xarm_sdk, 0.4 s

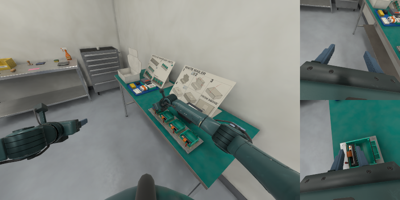R 694 -64 56, 59 34 -73, 50 -87 0, 33. L 433 335 192, 80 16 -58, 19 -98 -1, 83. Base. Camera 117 -3 546, 81 -2 -59, -3 -100 0
right.set_servo_cartesian([694.2, -64.3, 56.3, 179.7, -42.9, 30.2])
right.set_gripper_position(257)
left.set_servo_cartesian([433.4, 335.1, 192.2, -179.0, -54.8, 10.1])
left.set_gripper_position(642)
base.move(0.0, 0.0, 0.0)

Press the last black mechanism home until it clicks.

right.set_servo_cartesian([689.4, -54.7, 49.7, 179.8, -42.7, 30.2])
base.move(0.0, 0.1, 0.0)
